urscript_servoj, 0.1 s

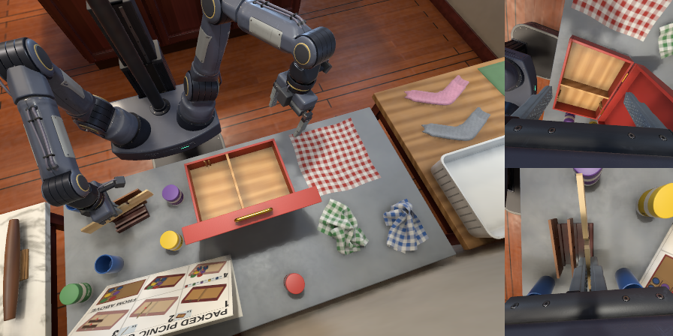R joints -55 28 -54 93 3 71 76, 446 -158 957, 0 0 -100, 95 30 0, 5. L joints -1 5 -22 67 -5 102 -98, 380 405 1112, 6 -20 -98, 96 26 0, 110. Torso joints 408. Base. Camera 745 204 1730, -37 10 -93, 30 95 -2
servoj([-0.9684, 0.4932, -0.9412, 1.6312, 0.0517, 1.2335, 1.3307]) # right
rq_move(244) # right
servoj([-0.0089, 0.0827, -0.3841, 1.1758, -0.0858, 1.7781, -1.7111]) # left
rq_move(0) # left
set_torso([0.408])
set_base([0.000, 0.000, 0.0000])

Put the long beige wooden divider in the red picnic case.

servoj([-0.9946, 0.5088, -0.8875, 1.6089, 0.0489, 1.2540, 1.2809]) # right
rq_move(255) # right
set_base([0.000, 0.000, -0.0005])
